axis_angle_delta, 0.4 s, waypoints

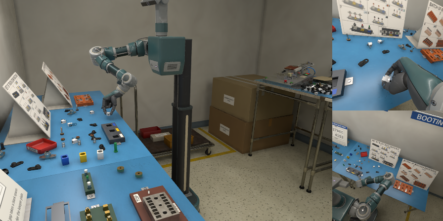R 401 44 942, 20 28 -94, 81 -59 0, 6, tips 15 32 124, 15 62 125, 7 44 69, -10 40 61, -21 39 55. Base. Camera 652 1424 1389, -39 -87 -30, -91 40 1

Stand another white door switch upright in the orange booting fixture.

position: -0.9 -5.5 2.4; rotation: -0.17 0.21 -0.96 27.5; gripper: 0.0; thumb: 0.1 1.5 -0.5; index: 0.2 -1.4 -0.5; middle: 0.0 0.0 -0.4; ring: 0.0 0.1 -0.3; little: 0.0 0.1 -0.3
base: 0.0 0.0 0.0
